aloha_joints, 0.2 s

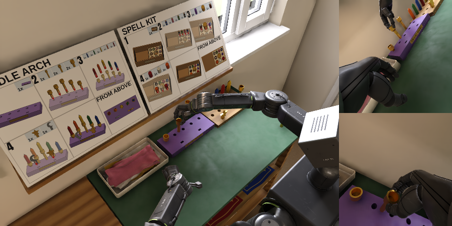R joints 83 20 -83 75 54 -64 72, 663 -19 117, 3 26 -97, 99 -11 0, 21, tips 12 21 104, 20 56 105, 5 55 105, -8 36 47, -18 35 43. L joints 103 68 -123 131 37 -39 62, 467 187 69, 15 -8 -99, -88 45 -17, 38, tips 13 -14 105, 18 -64 105, 3 -64 105, -10 -65 102, -23 -67 92. Torso joints 651. Base. Camera 19 597 1091, 53 -45 -72, -65 -76 0
[1.797, 1.186, -2.142, 2.278, 0.645, -0.674, 1.081, 0.47, 0.013, -0.014, 0.105, 0.018, -0.064, 0.105, 0.003, -0.064, 0.105, -0.010, -0.065, 0.102, -0.023, -0.067, 0.092, 1.444, 0.349, -1.447, 1.316, 0.938, -1.119, 1.258, 0.26, 0.012, 0.021, 0.104, 0.020, 0.056, 0.105, 0.005, 0.055, 0.105, -0.008, 0.036, 0.047, -0.018, 0.035, 0.043, 0.651, 0.000, 0.000, 0.000]

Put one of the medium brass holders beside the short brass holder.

[1.797, 1.186, -2.142, 2.278, 0.645, -0.674, 1.081, 0.47, 0.013, -0.014, 0.105, 0.018, -0.064, 0.105, 0.003, -0.065, 0.105, -0.010, -0.064, 0.102, -0.023, -0.067, 0.092, 1.438, 0.289, -1.445, 1.272, 0.925, -1.109, 1.260, 0.08, 0.014, 0.036, 0.100, 0.019, 0.049, 0.103, 0.005, 0.049, 0.103, -0.008, 0.036, 0.047, -0.018, 0.035, 0.043, 0.651, 0.000, 0.000, 0.000]
